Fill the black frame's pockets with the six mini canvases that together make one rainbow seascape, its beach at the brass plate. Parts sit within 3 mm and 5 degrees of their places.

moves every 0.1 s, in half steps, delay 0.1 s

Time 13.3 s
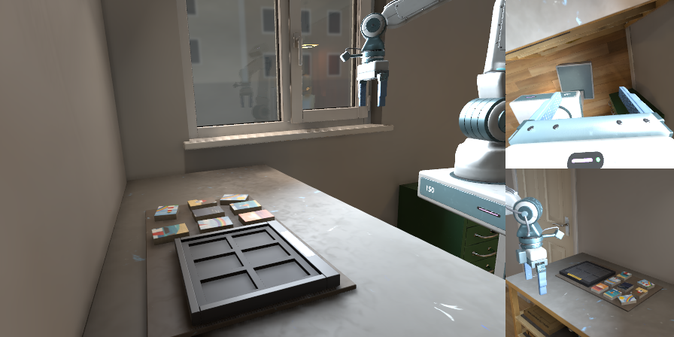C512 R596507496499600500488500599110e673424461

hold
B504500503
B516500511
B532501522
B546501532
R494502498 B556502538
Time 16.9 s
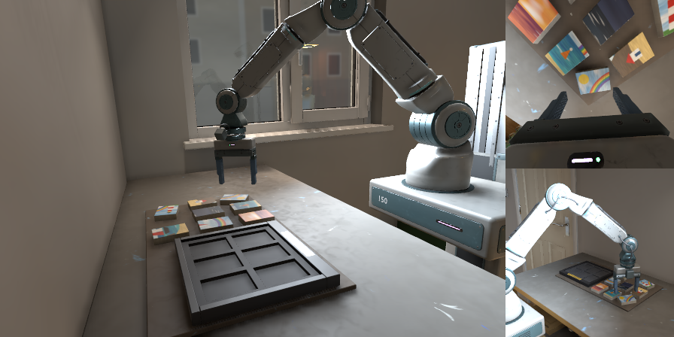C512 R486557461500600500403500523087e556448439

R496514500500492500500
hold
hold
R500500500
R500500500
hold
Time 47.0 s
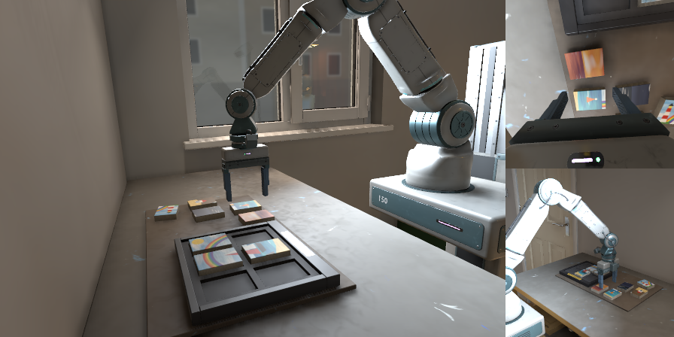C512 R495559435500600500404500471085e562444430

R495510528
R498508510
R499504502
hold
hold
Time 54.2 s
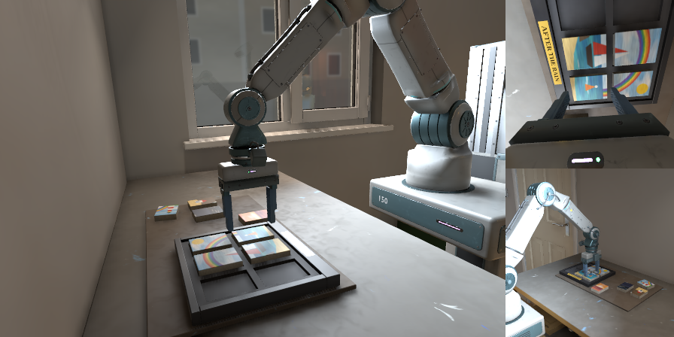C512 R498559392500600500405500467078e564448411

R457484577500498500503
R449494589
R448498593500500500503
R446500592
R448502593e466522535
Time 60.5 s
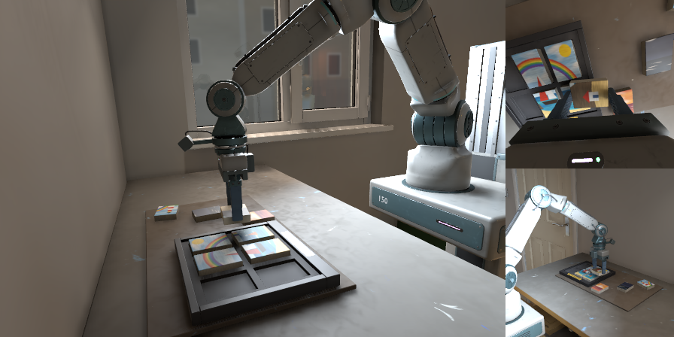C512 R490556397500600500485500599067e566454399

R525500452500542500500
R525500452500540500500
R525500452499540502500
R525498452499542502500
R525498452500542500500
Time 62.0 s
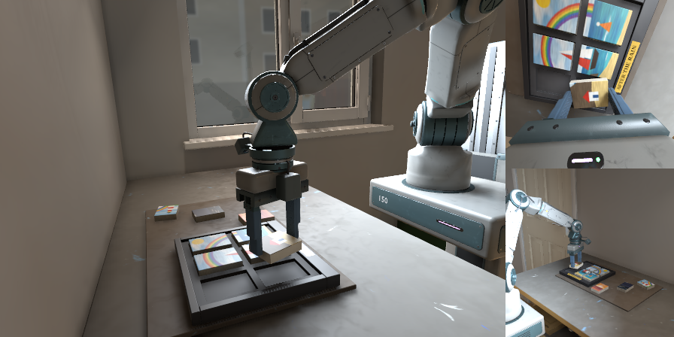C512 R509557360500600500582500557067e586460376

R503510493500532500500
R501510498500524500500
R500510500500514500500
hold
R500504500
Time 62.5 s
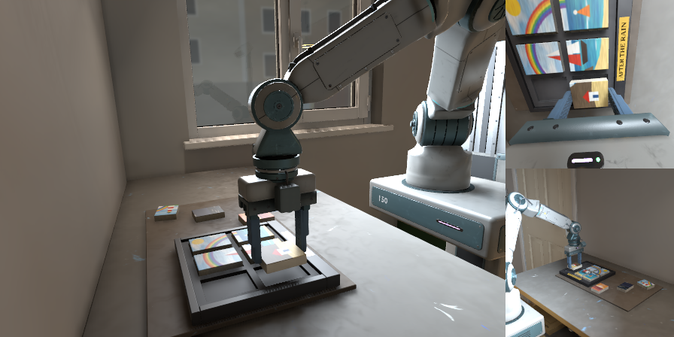C512 R510560358500600500594500534067e587463373

hold
R499502502
hold
hold
hold
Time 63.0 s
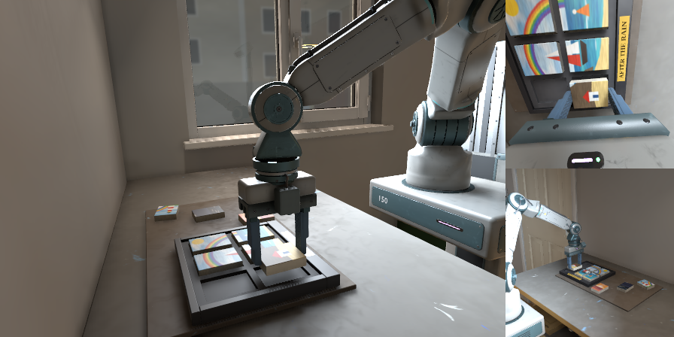C512 R510560358500600500594500533067e587463372

R504508502500502500500e505506493
R506516502
R504520502
R500516500
R499514502
R500512500
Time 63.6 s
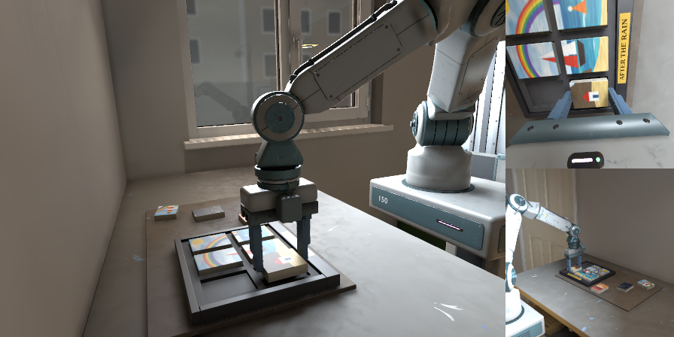C512 R511564359500600500595500533067e587465371

R500508500
R500506500
hold
hold
hold
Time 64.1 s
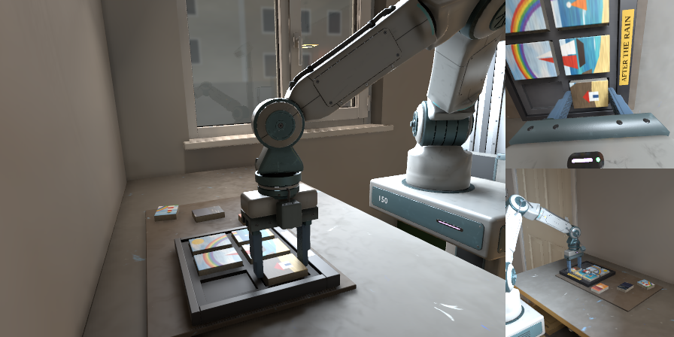C512 R511566358500600500595500533067e586466371

hold
R499500502500500500511
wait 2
R500500500
R500494500
R500480500
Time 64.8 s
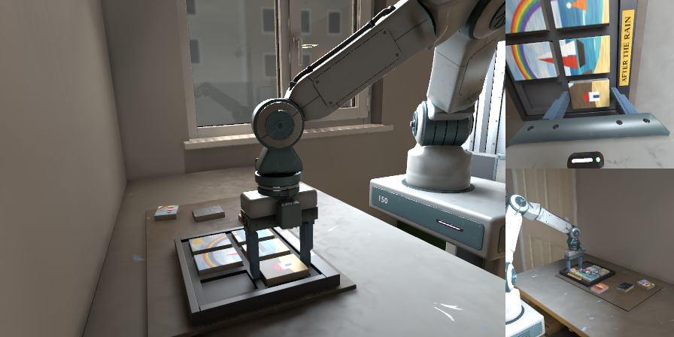C512 R511566359500600500595500533078e586465371

R498468504500496500500
R494462508500488500500
R479464524500478500500
R458472548500470500500
R441484568500466500503
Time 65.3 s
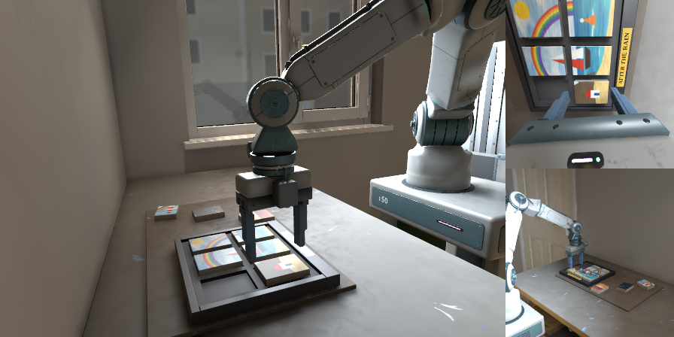C512 R508558362500600500590500543078e586462374

R432494578501466498500e440504533
R431498582501466498505e438510535
R429500581500464500500e436510538
R430500583500464500500e436510545
R430500583500466500500e435514546
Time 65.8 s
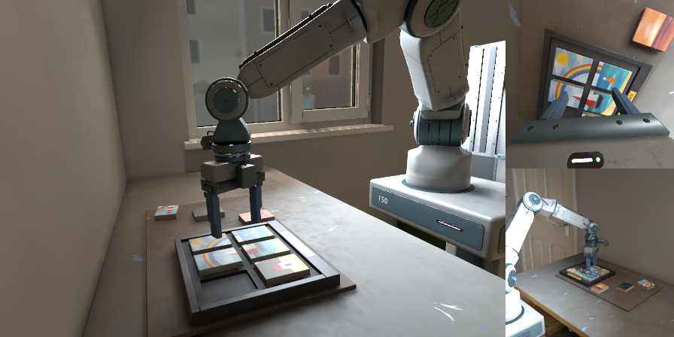C512 R490556382500600500573500569083e571462383

R428500583500466500504e437518547
R429500581500466500500e438522550
R431502582500464500500e438524554
R431502582500464500500e439528557
R428500583500466500500e438532559
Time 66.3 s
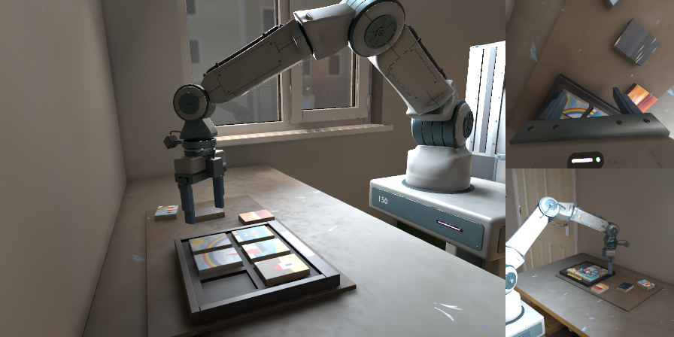C512 R472557402500600500548500588087e555467396

R429502581498466499500e439538561
R430502583500466500500
R431506582500464500500
R429508581500464500500
R430512579500466500500
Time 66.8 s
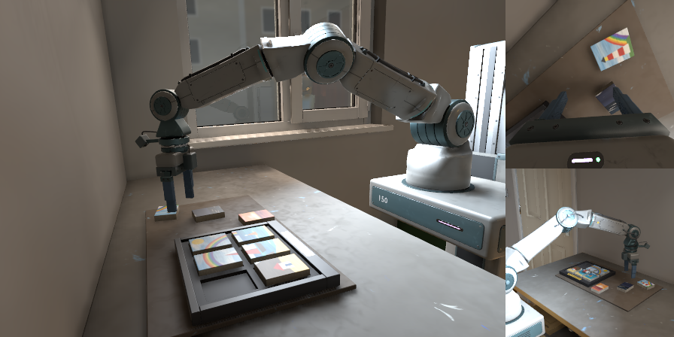C512 R454557423501600500519500598087e539477412

R437514571499466502500
R450514557499466502500
R466512540500470500500
R483510521500478500500
R492508508500488500500
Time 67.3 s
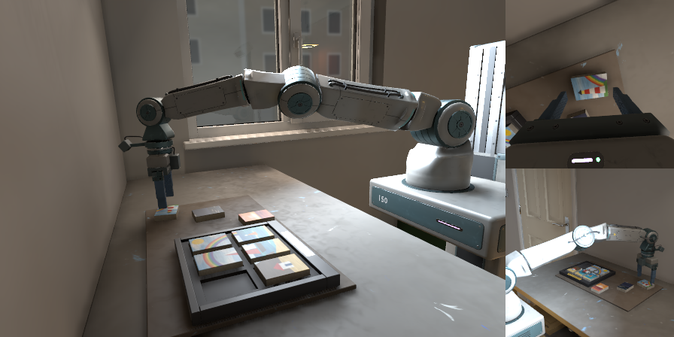C512 R440560438501600501490500600087e528495432

R498502499499496502500
R498504499
hold
R500500500
hold
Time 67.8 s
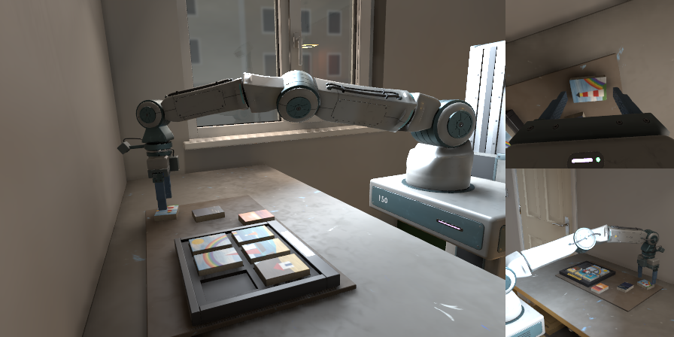C512 R440561439500600500487500599087e527497433

hold
hold
R503508499
R505516498500498500500
R503524497
R501524498
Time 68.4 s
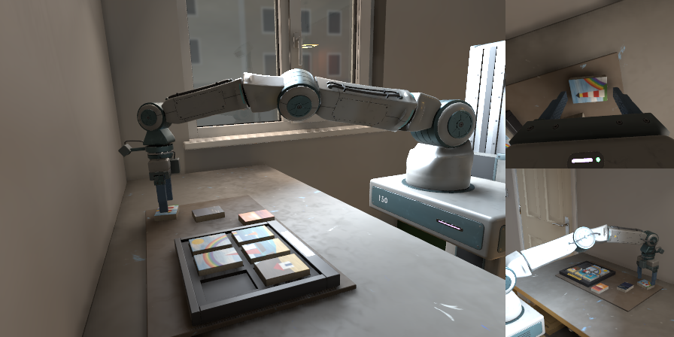C512 R440563438500600500486500599087e528497432

R502520501
R500512500
R500506500
hold
hold
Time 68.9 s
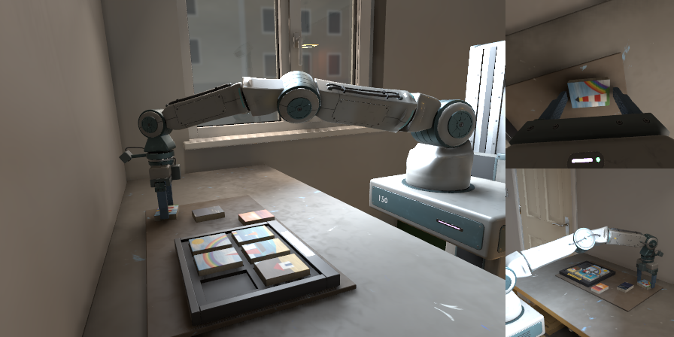C512 R440567438500600500486500599087e527498432

R500498500500500500478
hold
R500500500
hold
hold
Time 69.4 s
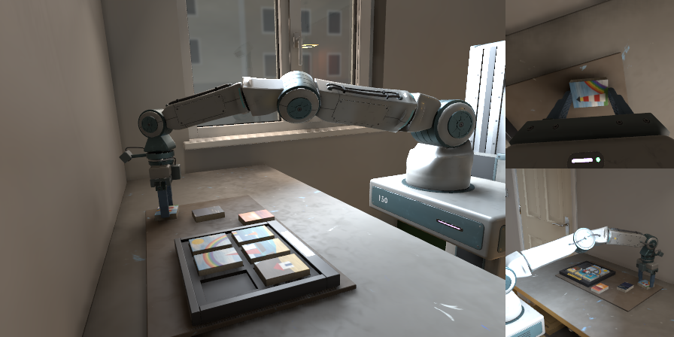C512 R440567438500600500486500599068e527498432

hold
R500486500500500500496
R501470498500502500500
R504456495500510500500
R509454484500518500500
R522460459500526500500
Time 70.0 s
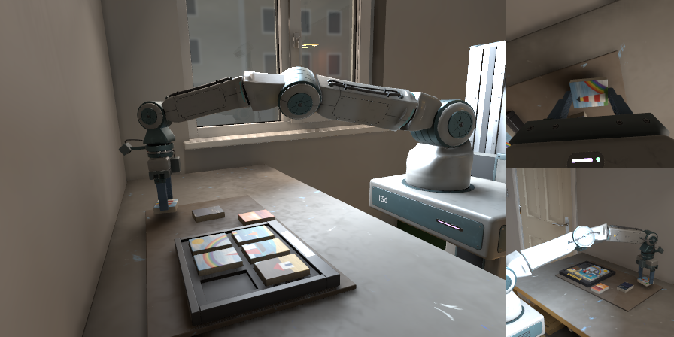C512 R441561438500600500491500600067e528496432

R537470433500530500500e532440429
R547484414500532500500
R552494407502534501500
R552500407500536500500
R553498405500536500500
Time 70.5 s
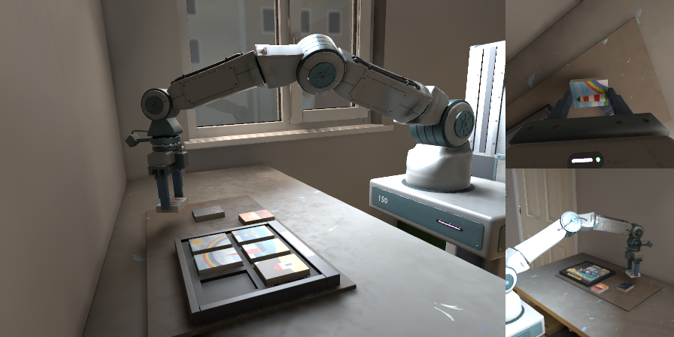C512 R452556419500600500518500598067e536482415

R553498405500534500500
R553498405500534500500
R550498406500534500500
R552500407500534500500e545490439
R552500407500534500500e545494439
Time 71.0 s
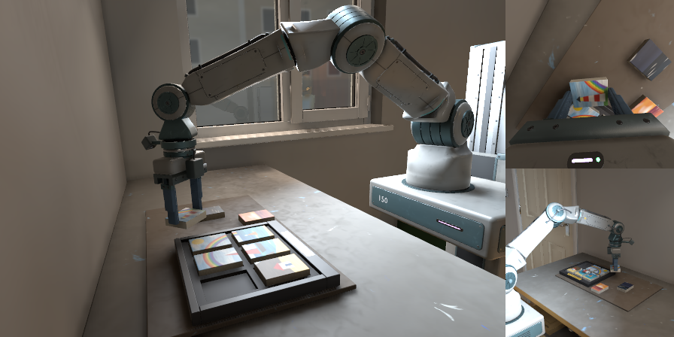C512 R465556395500600500548500588067e548474399

R553500405500534500500
R551498404500534500500
R550500406500534500500
R550502406500534500500
R551504409500534500500
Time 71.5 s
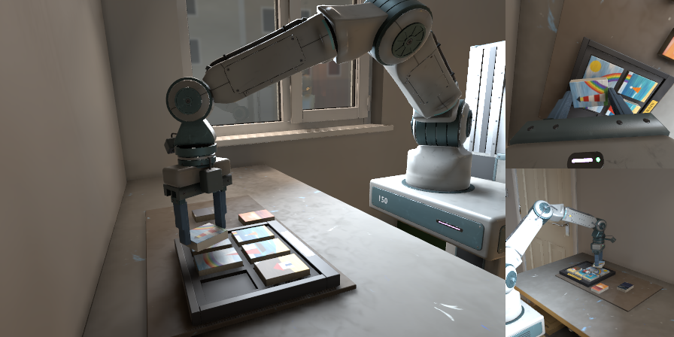C512 R479556370500600500572500569067e560472385

R548506418500534500500
R541508428500534500500
R528510449498534499500e526516470
R516512468500532500500e516518477
R506512485499528502500
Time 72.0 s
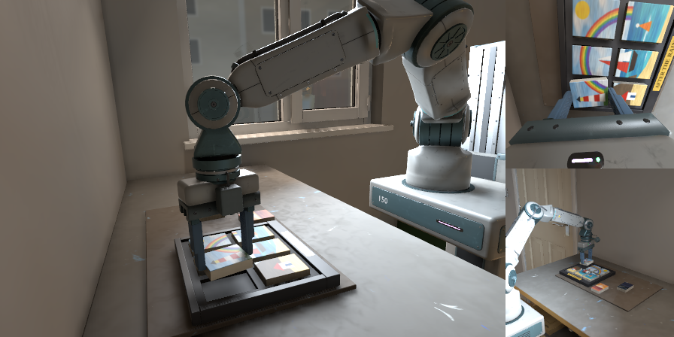C512 R489558353500600500589500545067e569474375

R502510494499522502500
R500508500
R500508500
hold
R502502501
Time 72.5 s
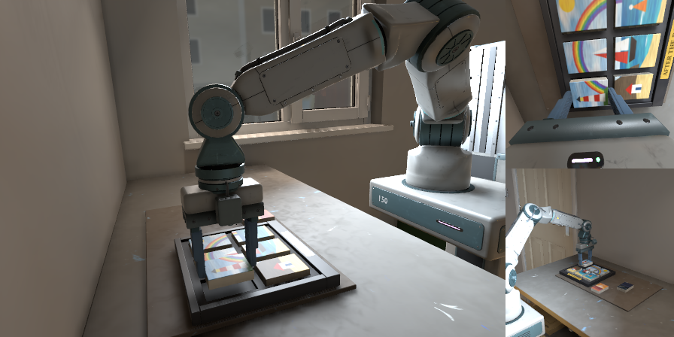C512 R490561351500600500594500533067e570476373

hold
hold
hold
R501506498500502500500
R502510496
R502516496
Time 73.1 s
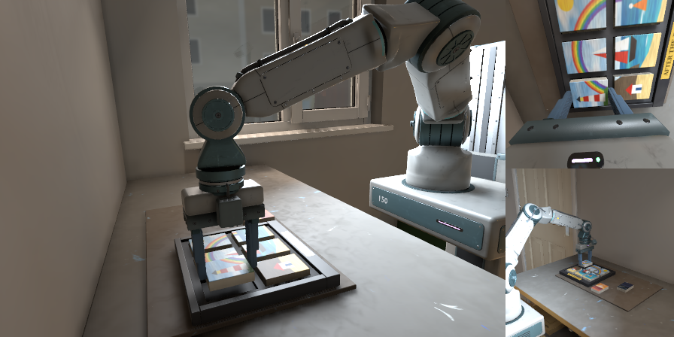C512 R490561351500600500595500532067e571477373

R501516498
R499514502
R499510502
R500508500
R500506500
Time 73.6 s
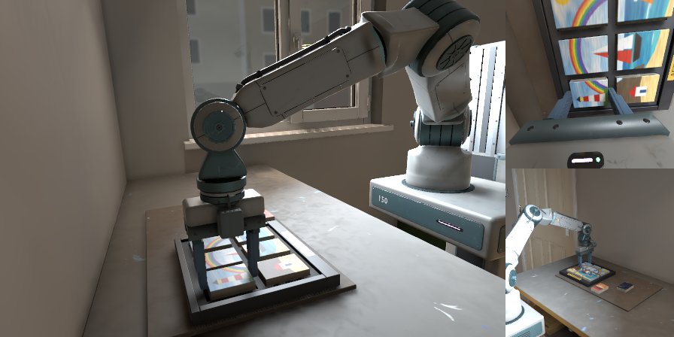C512 R490565351500600500595500532067e570478372

hold
hold
R500502500500500500511
hold
hold
hold
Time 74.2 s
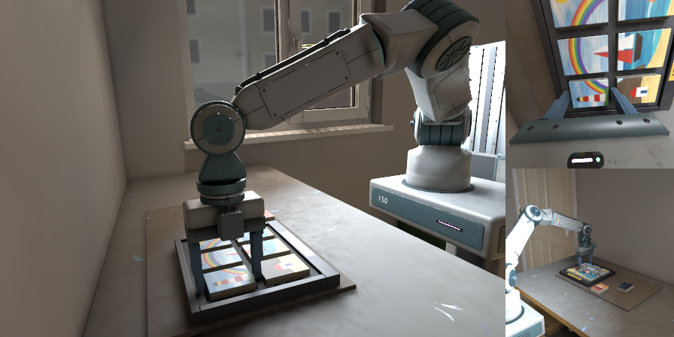C512 R490566351500600500595500532078e570479372

R500492500
R500478500
R500458500
R503438503
R510422508
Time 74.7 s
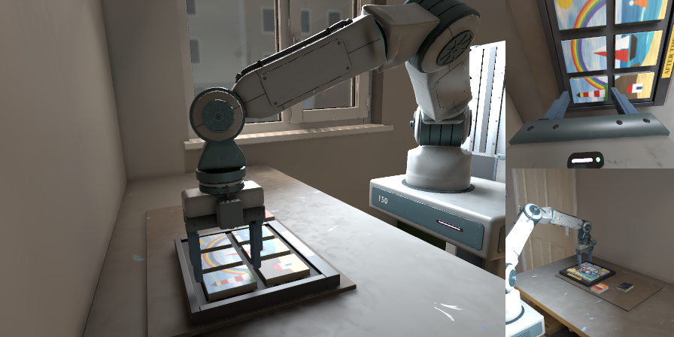C512 R490560351500600500595500533078e570477373

R520406515
R533406520500500500519e541442515
R539414525e548442516
R539434527501500498514e542452513
R529456523e531464513
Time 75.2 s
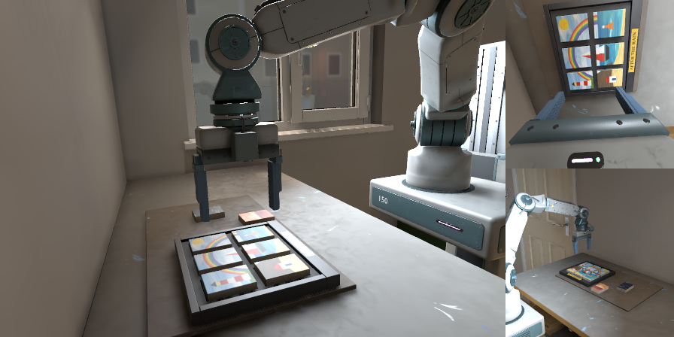C512 R497538356500600499595501533109e579463377

R518478514
R507492503
hold
hold
hold
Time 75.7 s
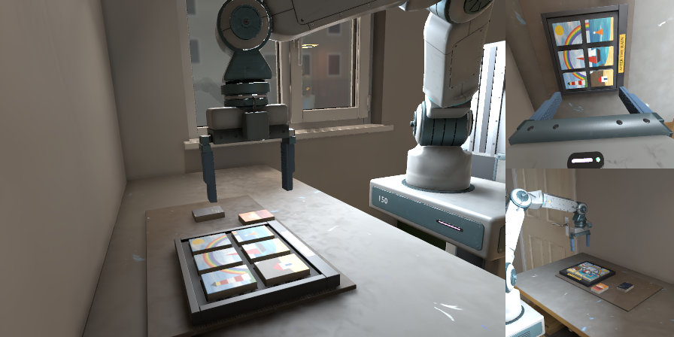C512 R500534358501600500595500533109e583458379

hold
hold
hold
hold
hold
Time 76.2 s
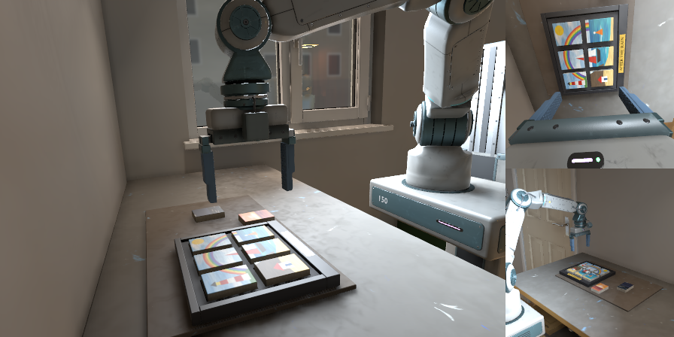C512 R500534358501600500595500533109e583458379

hold
hold
hold
hold
hold
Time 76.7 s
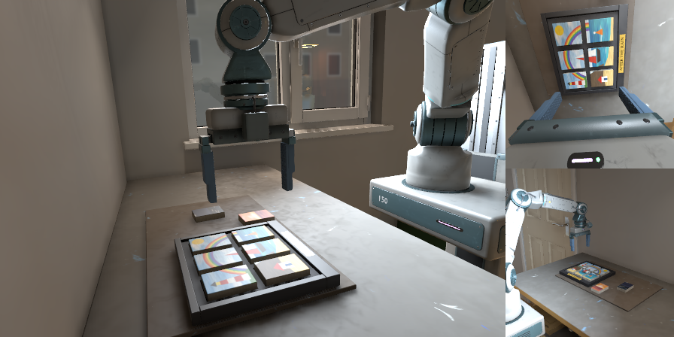C512 R500534358501600500595500533109e583458379

done
